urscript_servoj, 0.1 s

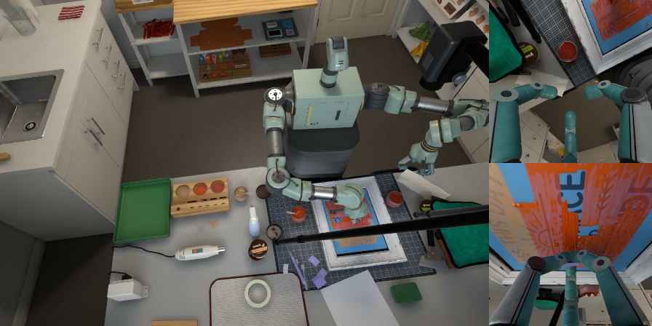R joints 81 6 -91 89 -117 81 83, 463 129 44, -3 34 -94, -91 38 17, 1, tips 0 -8 146, 6 1 146, -10 7 147. L joints 101 71 -76 131 -120 134 -70, 331 329 220, 0 0 -100, 10 -100 0, 44, tips 0 30 133, 26 -15 133, -26 -15 133. Torso joints 262. Base. Camera 950 -287 1280, -53 -5 -84, 0 100 -7
servoj([1.4213, 0.1053, -1.5896, 1.5474, -2.0448, 1.4051, 1.4551]) # right
rq_move(253) # right
set_thumb([0.000, -0.008, 0.146]) # right
set_index([0.006, 0.001, 0.146]) # right
set_middle([-0.010, 0.007, 0.147]) # right
servoj([1.7692, 1.2344, -1.3292, 2.2923, -2.0968, 2.3319, -1.2250]) # left
rq_move(176) # left
set_thumb([0.000, 0.030, 0.133]) # left
set_index([0.026, -0.015, 0.133]) # left
set_middle([-0.026, -0.015, 0.133]) # left
set_torso([0.262])
set_base([0.000, 0.000, 0.0000])

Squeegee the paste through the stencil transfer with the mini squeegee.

servoj([1.4194, 0.1843, -1.5918, 1.6097, -2.0389, 1.4045, 1.4375]) # right
rq_move(240) # right
set_thumb([0.000, 0.007, 0.137]) # right
set_index([-0.013, -0.008, 0.132]) # right
set_middle([0.012, -0.007, 0.131]) # right
servoj([1.7703, 1.2326, -1.3282, 2.2935, -2.0961, 2.3337, -1.2222]) # left
set_middle([-0.026, -0.016, 0.133]) # left
set_base([0.000, 0.000, 0.0004])
